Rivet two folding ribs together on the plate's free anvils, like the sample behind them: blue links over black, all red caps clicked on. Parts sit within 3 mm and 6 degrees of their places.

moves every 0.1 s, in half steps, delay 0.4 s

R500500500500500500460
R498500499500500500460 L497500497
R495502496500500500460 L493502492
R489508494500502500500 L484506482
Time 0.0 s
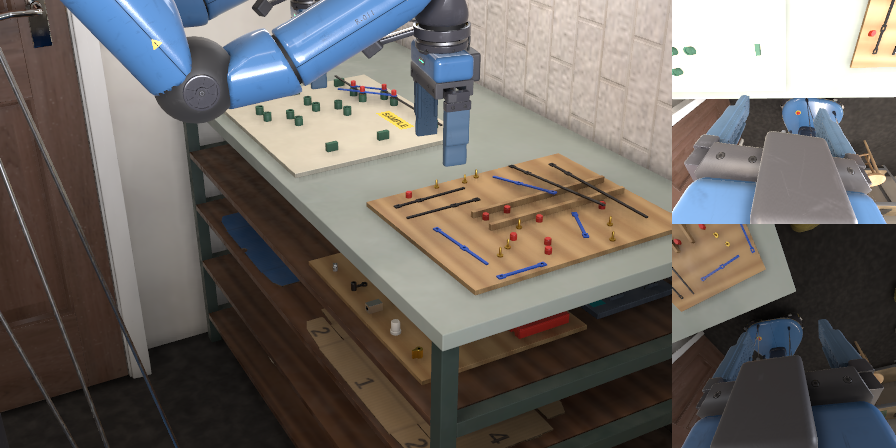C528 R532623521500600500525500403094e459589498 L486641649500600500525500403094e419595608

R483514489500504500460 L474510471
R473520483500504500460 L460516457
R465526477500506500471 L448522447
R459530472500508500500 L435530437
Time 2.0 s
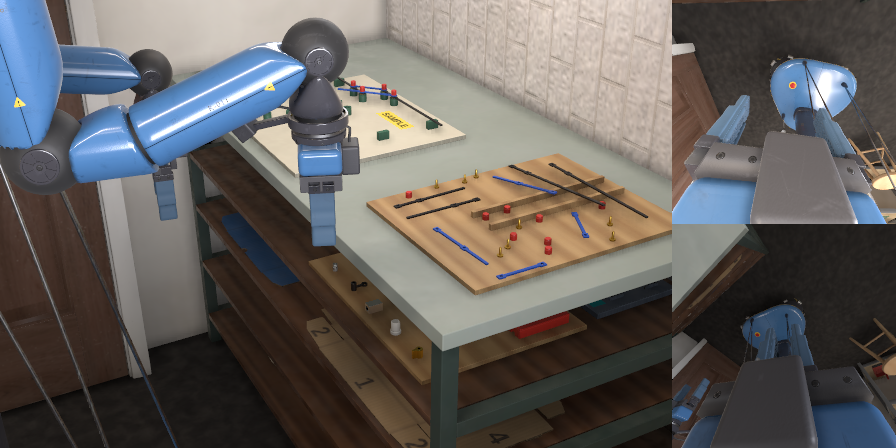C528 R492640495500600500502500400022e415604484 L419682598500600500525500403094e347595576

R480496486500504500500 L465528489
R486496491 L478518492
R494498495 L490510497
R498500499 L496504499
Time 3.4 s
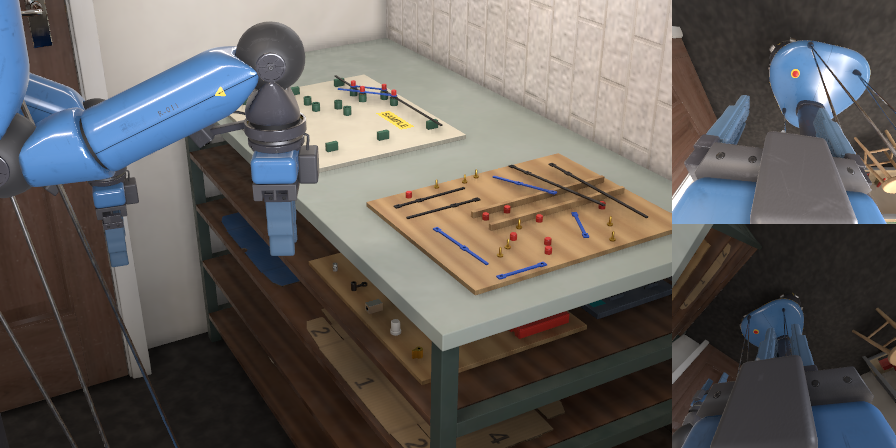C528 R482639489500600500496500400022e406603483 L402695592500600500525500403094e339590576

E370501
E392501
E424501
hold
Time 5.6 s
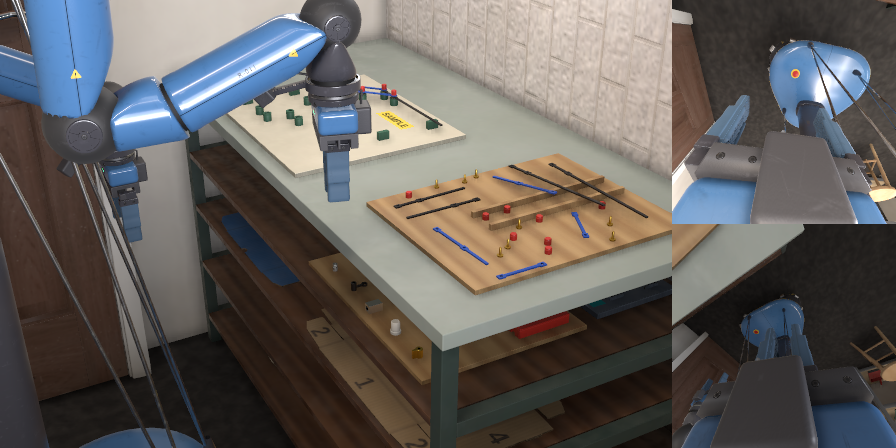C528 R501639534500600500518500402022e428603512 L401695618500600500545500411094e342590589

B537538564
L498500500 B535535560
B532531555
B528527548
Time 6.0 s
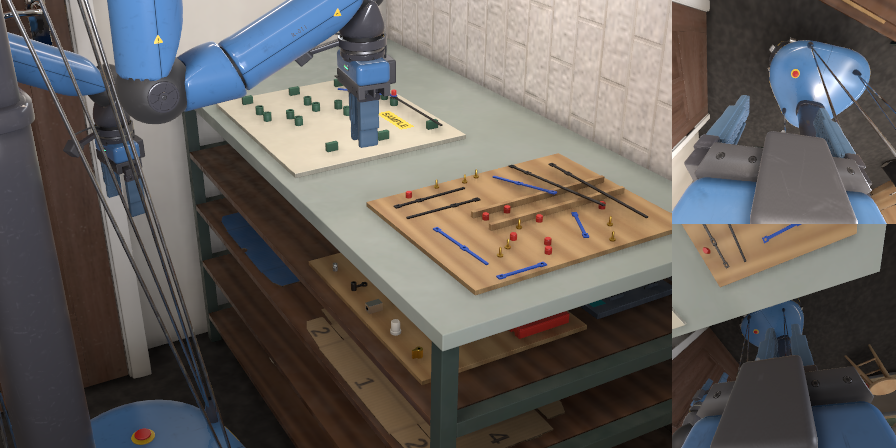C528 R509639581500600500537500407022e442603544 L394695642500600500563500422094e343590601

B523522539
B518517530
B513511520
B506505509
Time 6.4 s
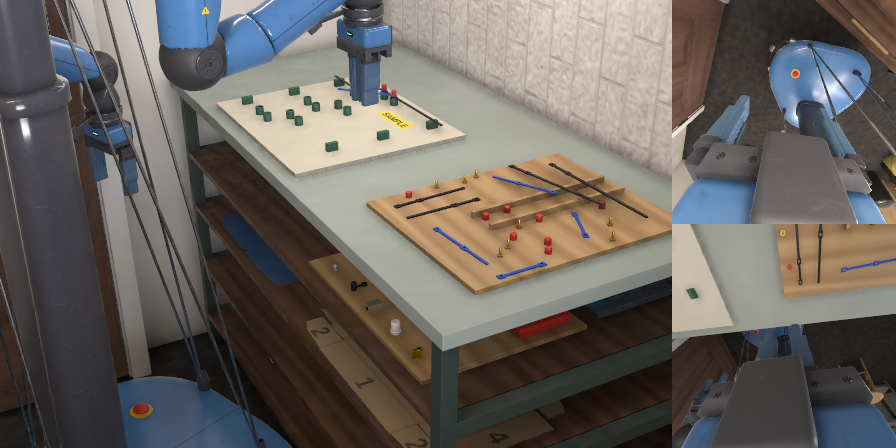C528 R508639620500600500553500415022e449604572 L384696661500600500575500434094e341590612

hold
hold
hold
hold
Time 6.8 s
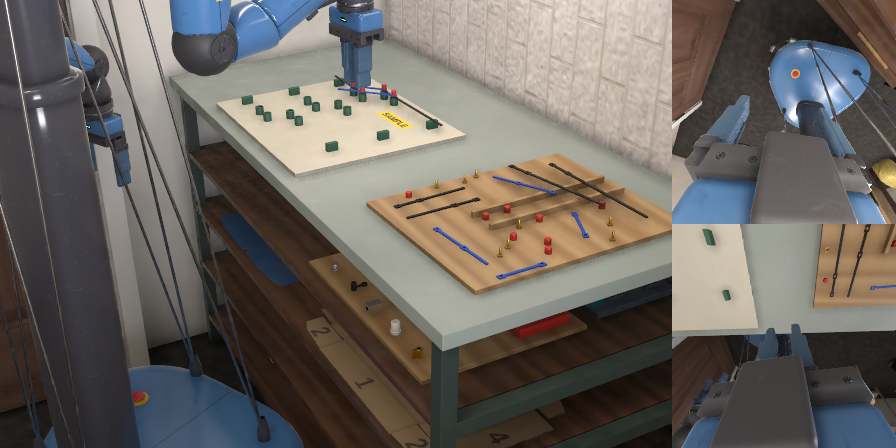C528 R506639636500600500558500419022e450604583 L380696668500600499579500439094e340590616

hold
B500500500
R499504502 L500504500
R501514498e500516500 L501514498e500516500
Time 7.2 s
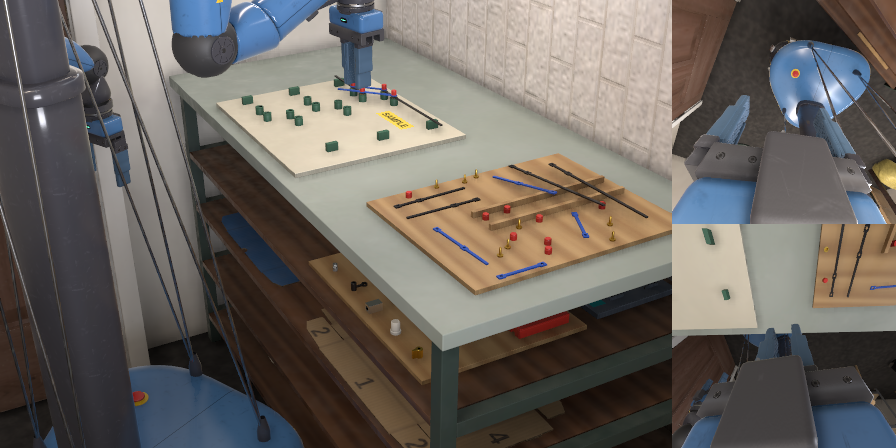C528 R506639634500600500558500419022e450603583 L380695667500600500579500439094e340590615

R499528496e500532500 L501528498e501530498
R501540498e500540500 L500538500e501540498
R499548502e498540499 L500548500e503542503
R499548502e498540499 L499550502e503544503
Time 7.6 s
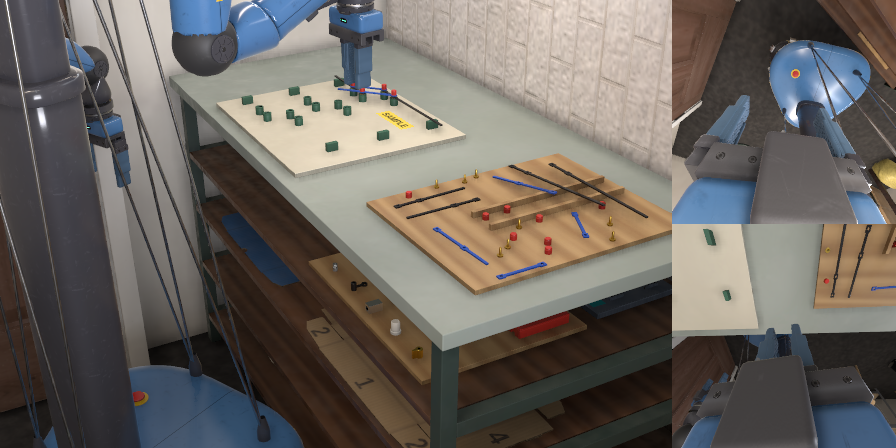C528 R506641635500600500558500419022e450605583 L380697667500600500579500439094e340592616

R500544500e498540499 L499546502e501542503
R500538500e500540500 L500538500e500540500
R500538500e500540500 L501536498e498540499
R500540500e500540500 L501540498e500540500
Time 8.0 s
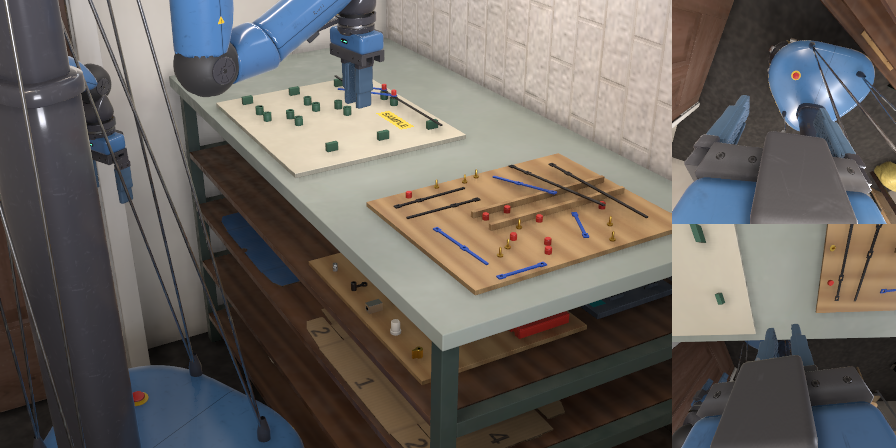C528 R506651634500600500558500419022e449614582 L380707667500600500579500439094e341601616

R500540500e500540500 L500540500e500540500
R500538500e500540500 L499538502e501540498
R500538500e500540500 L500538500e501540498
R500538500e500540500 L500538500e498540499
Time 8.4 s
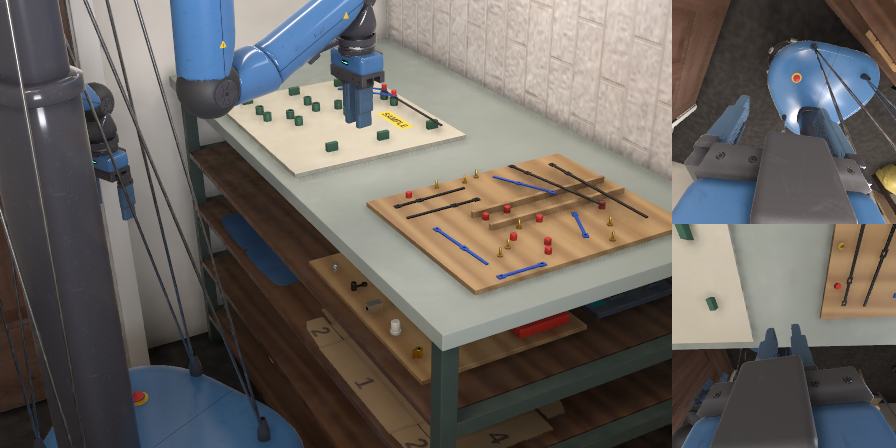C528 R506660634500600500558500419022e449622582 L380716667500600500579500439094e341610616

R500540500e500540500 L500540500e500540500
R500534500e502540501 L500534500e499538497
R500524500e503538503 L500524500e496534494
hold
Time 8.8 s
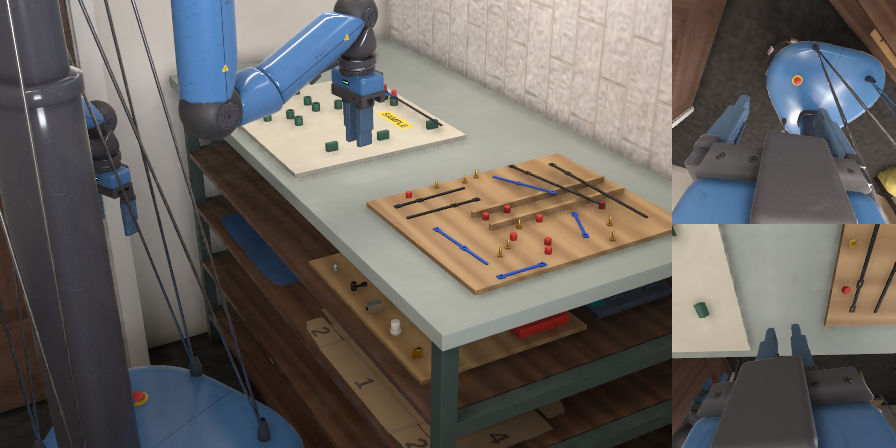C528 R506669634500600500558500419022e449631582 L380725667500600500579500439094e341619616

hold
hold
hold
hold
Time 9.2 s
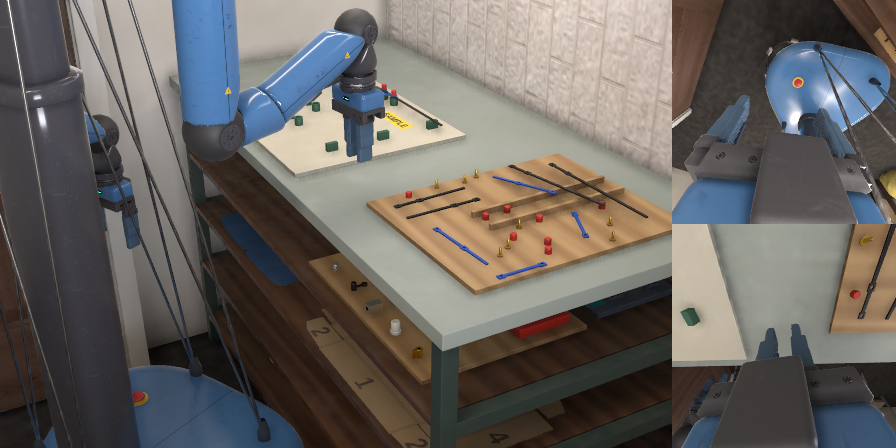C528 R506674634500600500558500419022e450639583 L380730667500600500579500439094e340625615

R507500498500504500500
R516500495500508500500
R532498492500516500500
R549496487500526500500
R569496477500538500500
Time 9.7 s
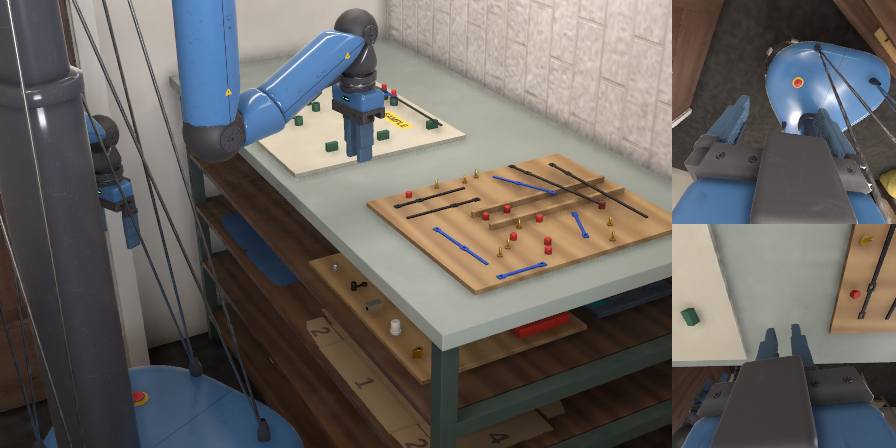C528 R506674634500600500558500418022e450638583 L380730667500600500579500439094e340625615

R587496466500548500500
R601494456501556498500
R608492444499562497500
R607490433498566499500
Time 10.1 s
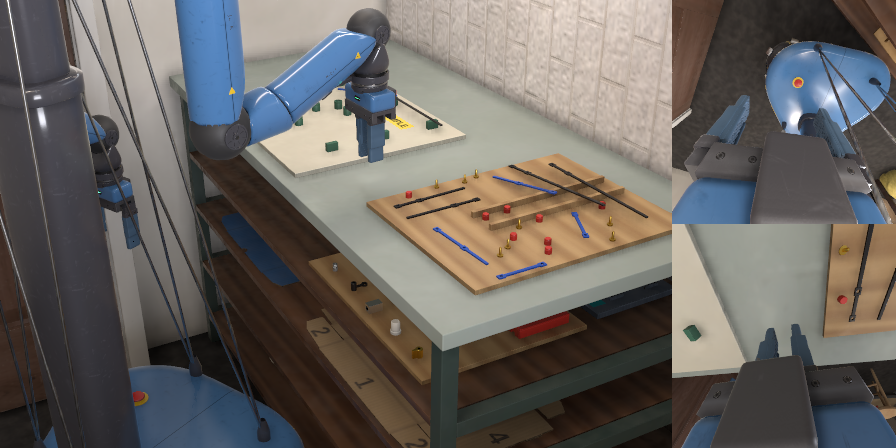C528 R515673632500600500544500410022e455639587 L380730667500600500579500439094e340625615

R603488425500566500500
R595488418500566500500
R589486412498566499500
R579484411498562499500
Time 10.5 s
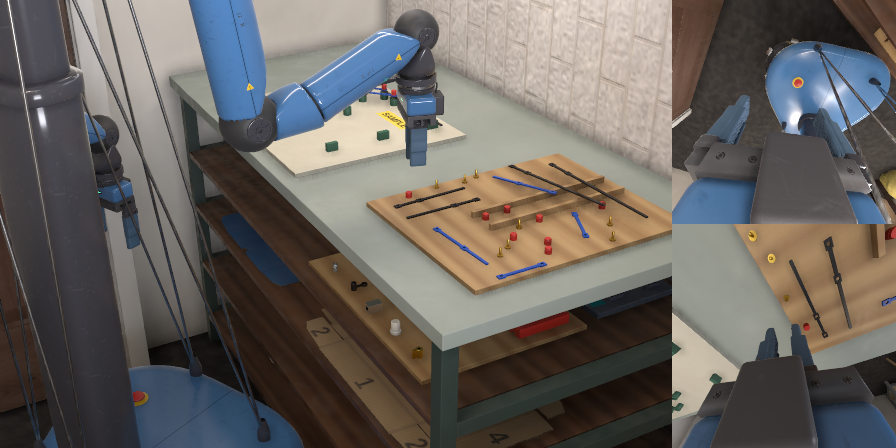C528 R537672621500600500501500400022e469637593 L380730667500600500579500439094e340625615

R566484412498558499500
R552484421498550499500
R542486432498540499500
R531488447499532497500
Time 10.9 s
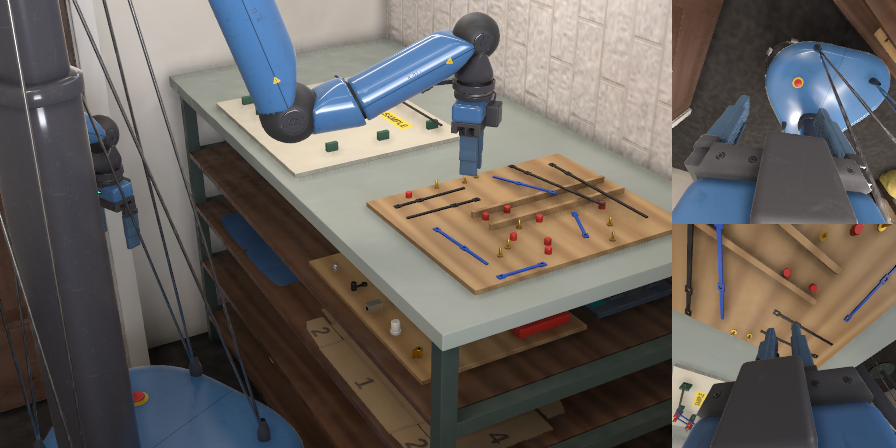C528 R558669603500600500453500412022e484634591 L380730667500600500579500439094e340625615

R520490460499524497500
R513494475500514500500
R506498487500506500500
R501498496500502500500
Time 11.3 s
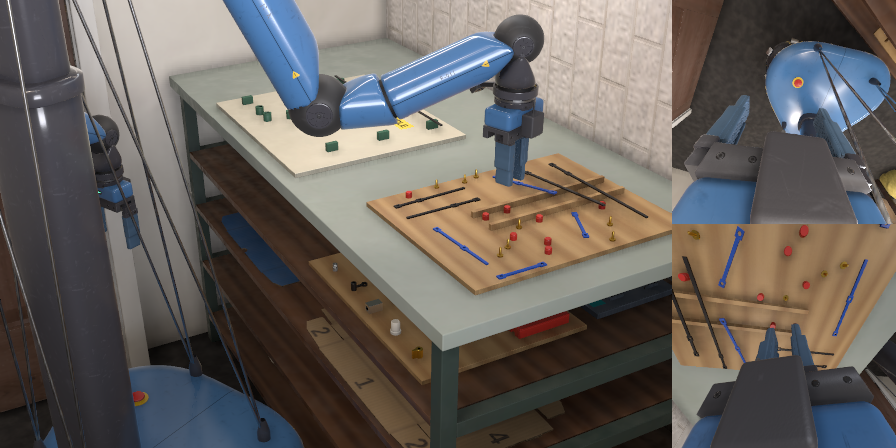C528 R569666586500600500426500433022e493630587 L380730667500600500579500439094e340625615

hold
hold
R500500500
R500502500 L500502500
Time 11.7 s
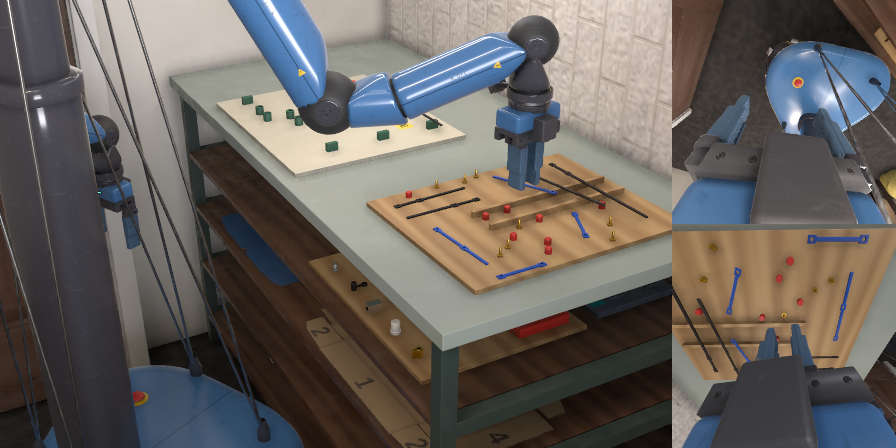C528 R571665582500600500419500441022e495629585 L380730667500600500579500439094e340625615

R500512500e500512500 L500510500e500512500
R500526500e500528500 L500526500e498528499
R500538500e500540500 L500538500e500540500
R500540500e500542500 L500540500e500542500
R500534500e500536500 L500534500e498536499
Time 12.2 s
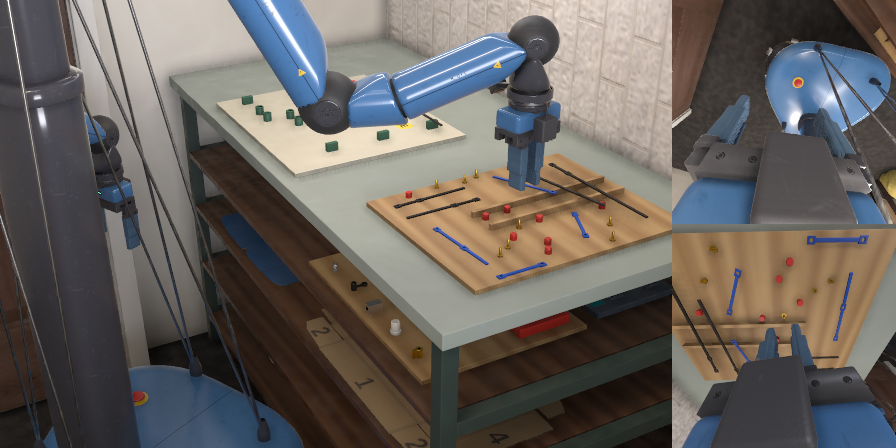C528 R571666582500600500419500441022e495630585 L380731667500600500579500439094e340626616

R500518500e500520500 L500518500e498520499
hold
R500498500
hold
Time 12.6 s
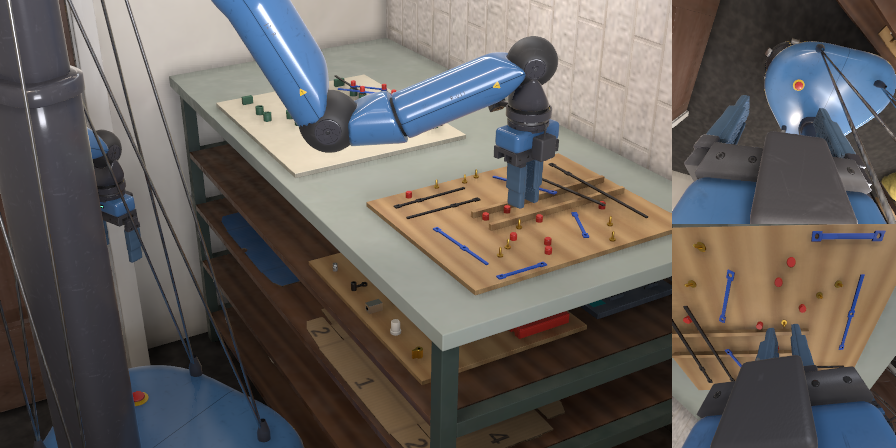C528 R571675582500600500419500441022e495639585 L380740667500600500579500439094e340635616

hold
R503518499500500500496
R503534499
R501534498
R500526500
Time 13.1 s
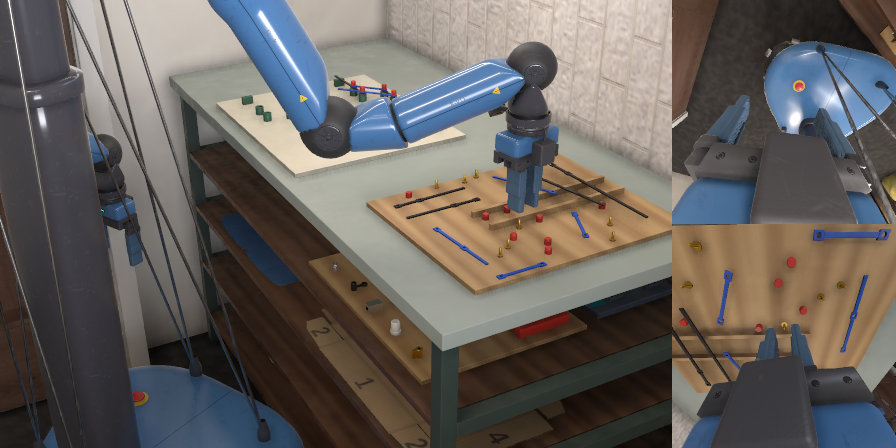C528 R571675582500600500419500441022e495639585 L380740667500600500579500439094e340635615

R500520500
R500514500
R500506500
R500502500
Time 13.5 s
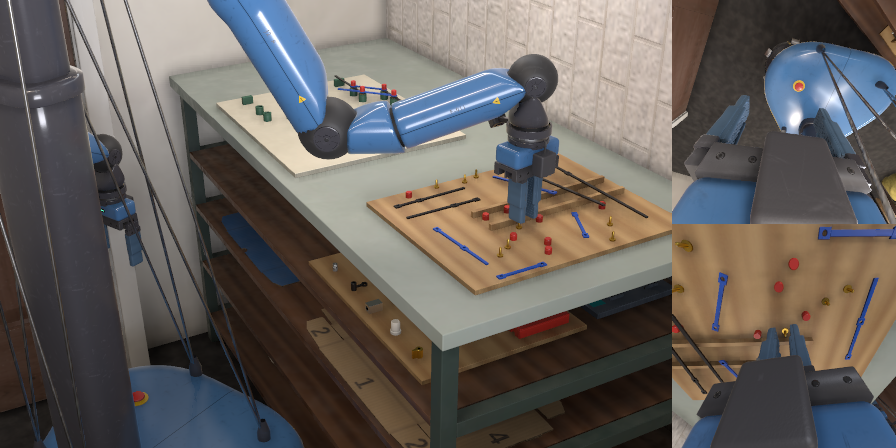C528 R572681581500600500419500441018e494640585 L380740667500600500579500439094e340635615

R500502500500500500488
hold
hold
hold
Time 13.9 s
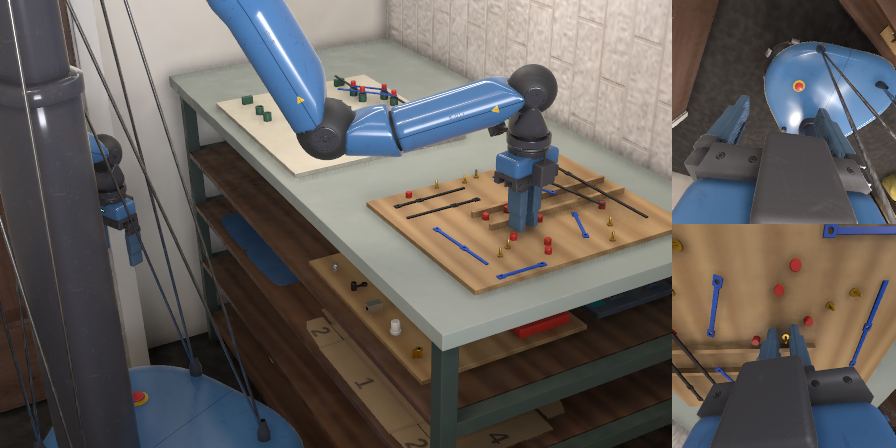C528 R572684581500600500419500441018e493640585 L380740667500600500579500439094e340635615

hold
R498498499500500500497
hold
R500500500
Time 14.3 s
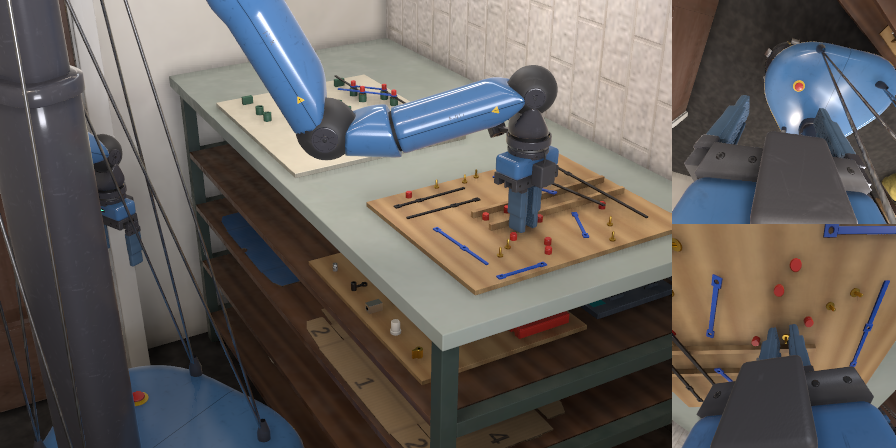C528 R572684581500600500419500441004e494640585 L380740667500600500579500439094e340635615

hold
hold
hold
R500488500
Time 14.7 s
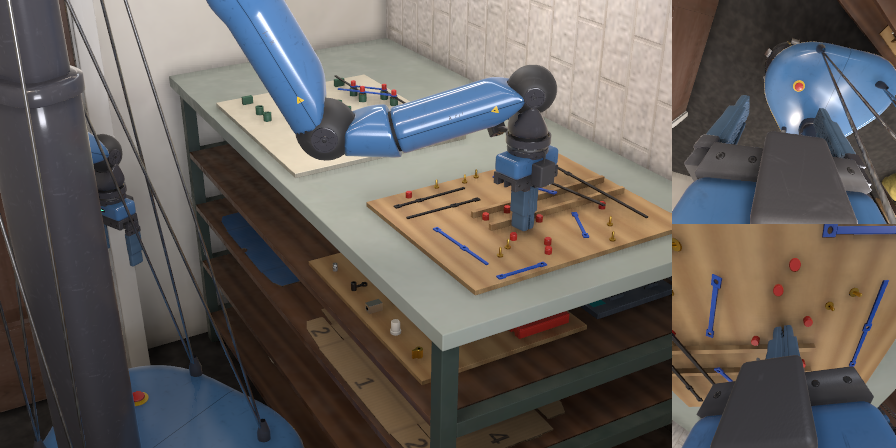C528 R572684581500600500419500441002e493640585 L380740667500600500579500439094e340635615

R499474502
R500464506
R499462515500496500500
R497466533500492500500
R495474553500488500500
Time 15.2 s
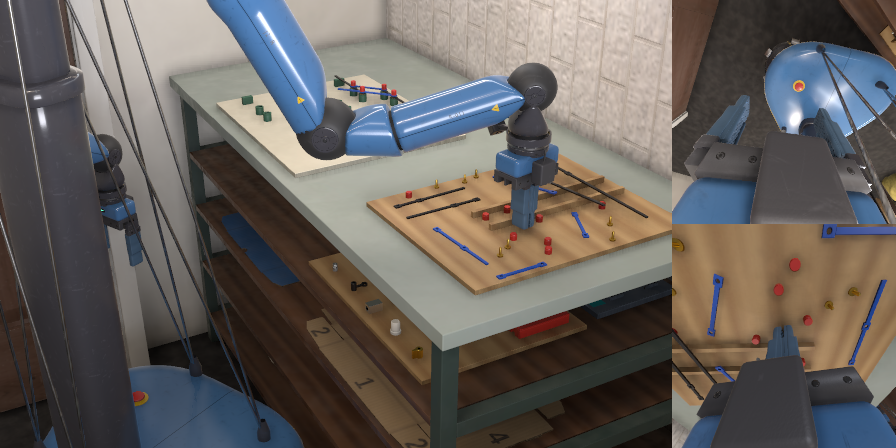C528 R572681581500600500419500441002e494640585 L380740667500600500579500439094e340635615

R491486575501482498500
R489496595501476498500
R483500613500472500500
R477500623500470500500
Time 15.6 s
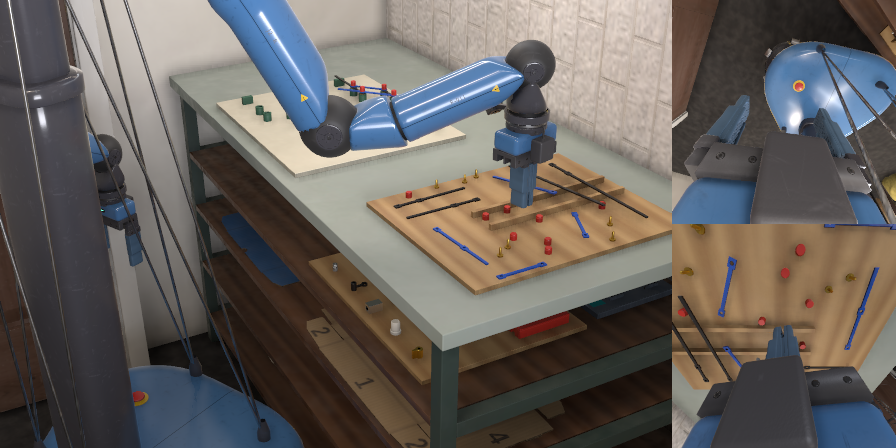C528 R571674588500600500423500436002e495639588 L380740667500600500579500439094e340635615

R472500626500470500500
R468500624501470503500
R465500623501470503500
R461500622502470501500
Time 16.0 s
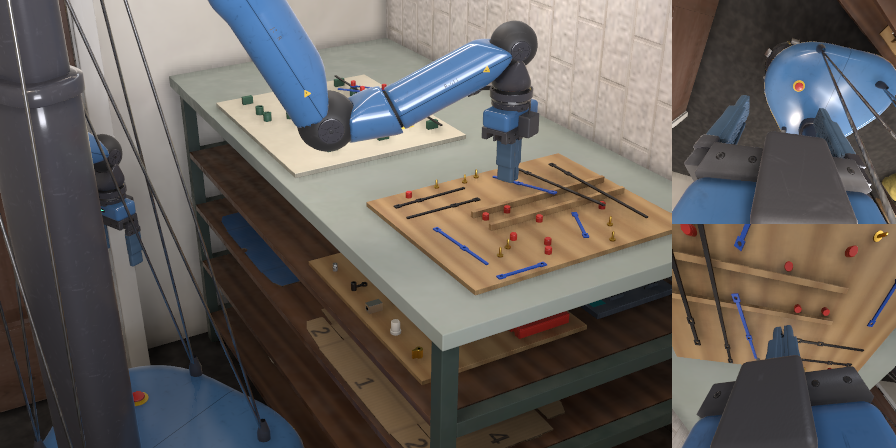C528 R568674612501600500437500422002e493640596 L380740667500600500579500439094e340635616

R457500621500470500500
R451500619500470500500
R448500617502468501500
R444500616502468501500
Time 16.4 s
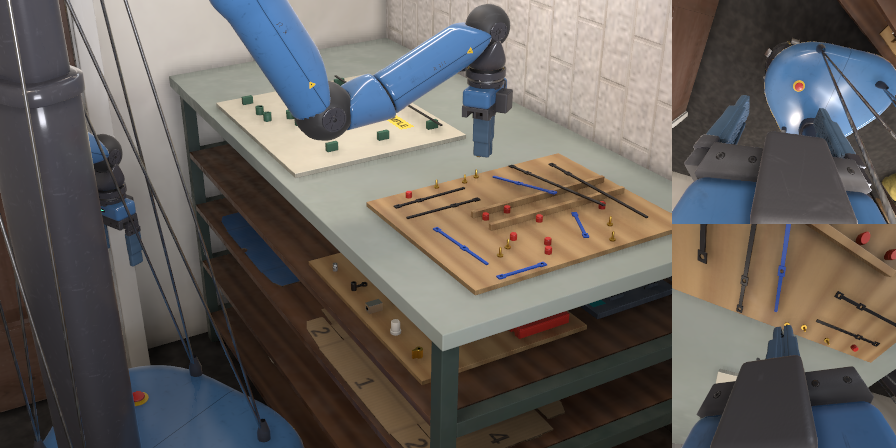C528 R560674640500600500457500410002e491639606 L380740667500600500579500439094e340635616

R439498612502470501500
R433498610502470501500
R430500607500470500500
R425500603500468500500
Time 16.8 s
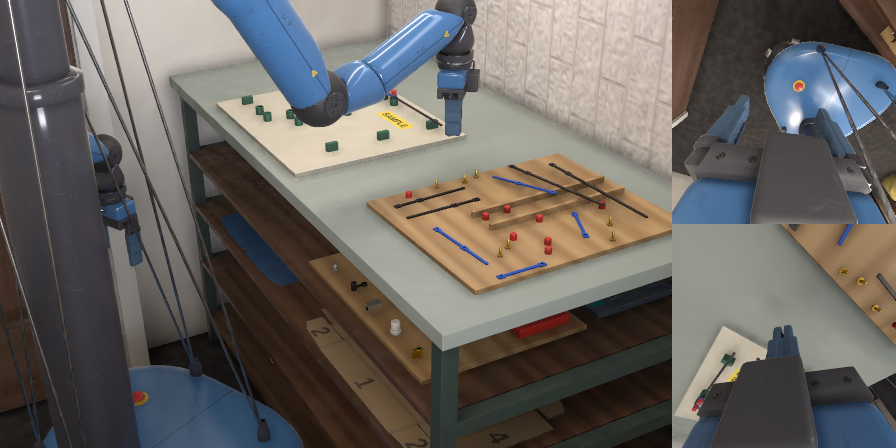C528 R548674666500600499480499402002e489637616 L380740667500600500579500439094e340635616

R422498600502468501500
R418498599502470501500
R415500596502470501500
R412500593502470501500
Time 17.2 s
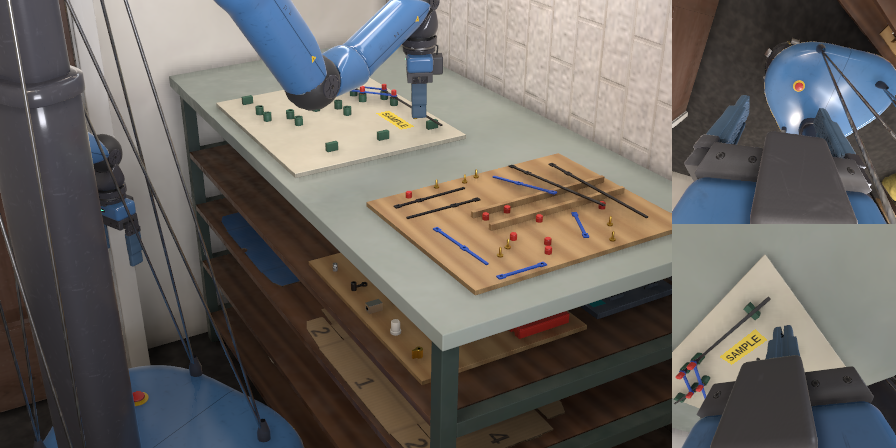C528 R533674690500600499503499400002e485633628 L380740667500600500579500439094e340635616

R407498589500470500500
R405498586500470500500
R408500579502470501500
R413500570502472501500
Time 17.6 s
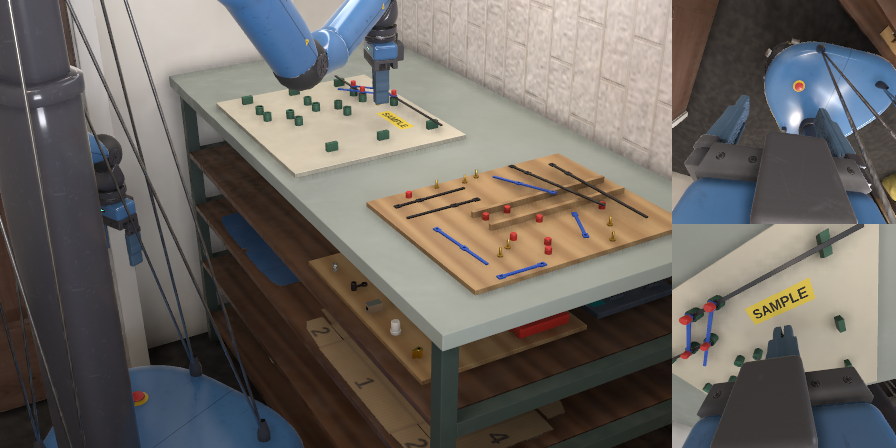C528 R514674711500600500526500404002e480628640 L380740667500600500579500439094e340635616

R424498557502476501500
R436498546499482502500
R450498536499486502500
R461498527502488501500
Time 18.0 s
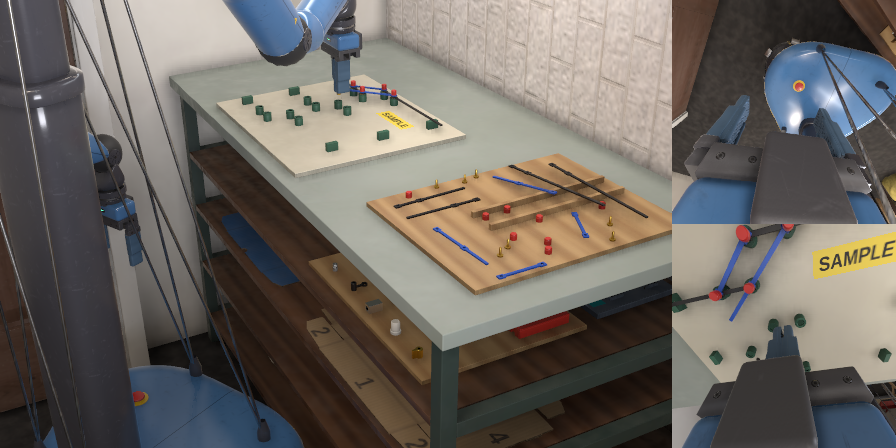C528 R494674728501600500548499412002e472620652 L380740667500600500579500439094e340635616

R476500515
R489500507500498500500
R497500503
hold
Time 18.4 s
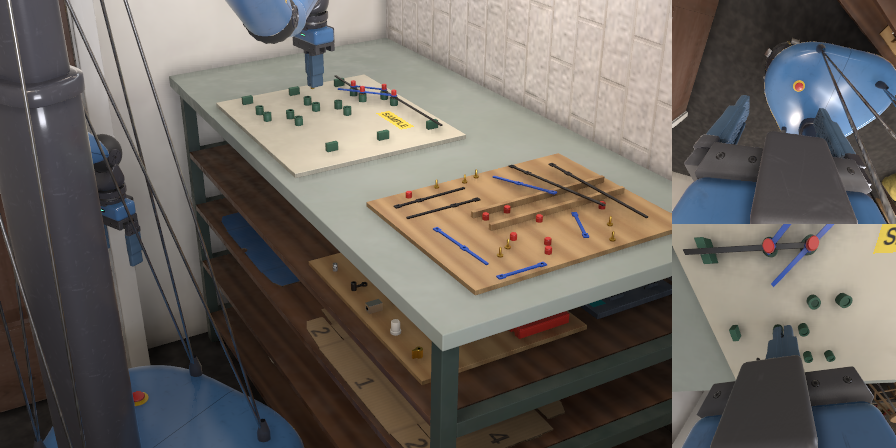C528 R482674737500600500558500418002e467613658 L380740667500600500579500439094e340635615

R500498500
hold
hold
R501510498500498500500
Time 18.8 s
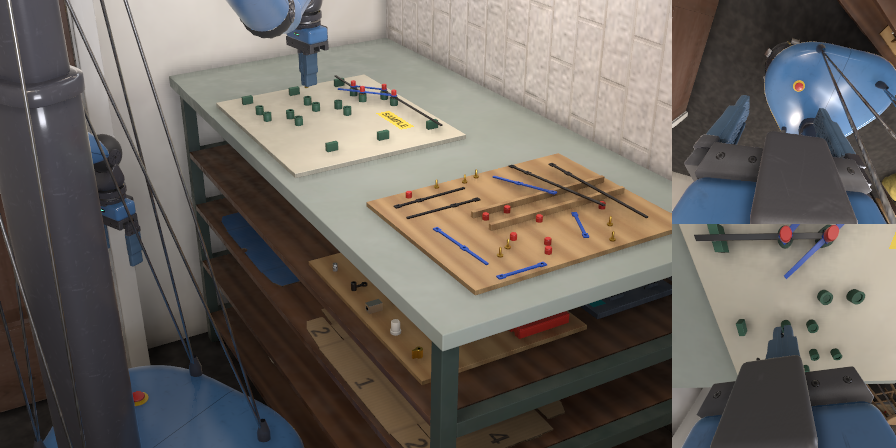C528 R480674738500600500559500419002e467612659 L380740667500600500579500439094e340635615

R501520496
R501522498
R500520500
R500516500
R500510500
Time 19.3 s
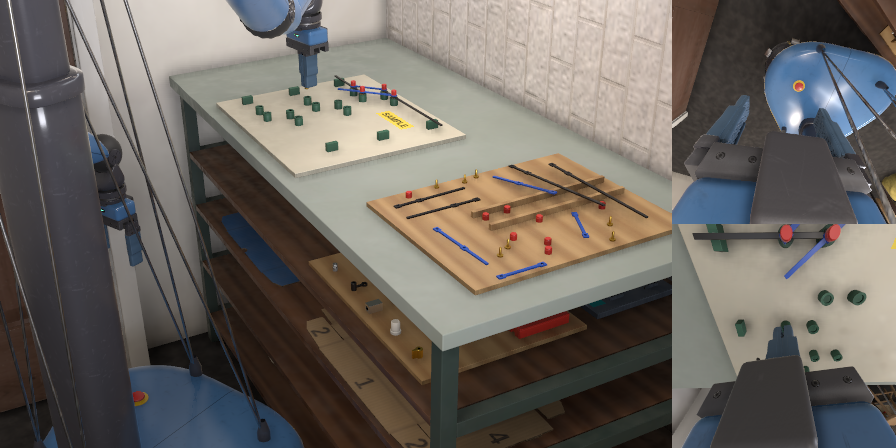C528 R480676738500600500559500419002e467612659 L380740667500600500579500439094e340635615

R500506500
R500504500
hold
R500502500
